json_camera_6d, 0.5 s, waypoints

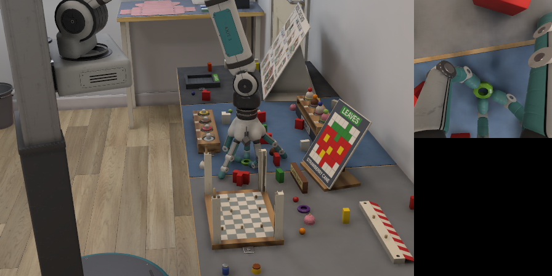R 115 75 1632, 3 91 42, -52 -35 78, 27, tips 0 -21 132, 109 -35 133, 13 18 132, -13 17 132, -108 -35 133. Base. Camera 756, -3 -91 -42
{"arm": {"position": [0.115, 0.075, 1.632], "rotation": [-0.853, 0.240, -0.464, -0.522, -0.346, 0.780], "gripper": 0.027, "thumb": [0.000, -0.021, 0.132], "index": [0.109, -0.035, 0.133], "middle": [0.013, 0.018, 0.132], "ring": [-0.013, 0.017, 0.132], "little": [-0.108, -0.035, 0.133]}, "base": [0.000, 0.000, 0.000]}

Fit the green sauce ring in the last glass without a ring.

{"arm": {"position": [0.114, 0.066, 1.628], "rotation": [-0.853, 0.240, -0.464, -0.522, -0.347, 0.779], "gripper": 0.011, "thumb": [0.000, -0.019, 0.131], "index": [0.102, -0.033, 0.138], "middle": [0.011, 0.015, 0.131], "ring": [-0.012, 0.015, 0.131], "little": [-0.101, -0.033, 0.139]}, "base": [0.000, 0.000, 0.000]}
